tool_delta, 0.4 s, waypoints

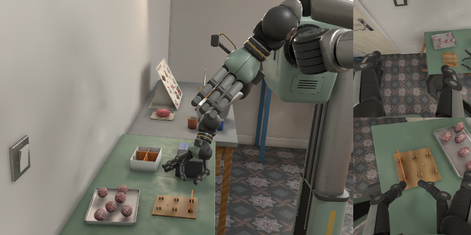R 85 672 1367, -29 77 -57, -95 -14 29, 24, tips 0 -22 145, 23 103 129, 0 20 147, -23 101 131. L 89 259 933, -60 80 3, 19 11 98, 126, tips 0 76 145, 23 -74 147, 0 -74 147, -23 -74 147. Base. Camera 754, 2 31 95, 100 -5 0

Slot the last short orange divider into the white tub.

R515484510508500491501t500499500i500500500m500500500r500502498 L500500500500500500500 B500500500
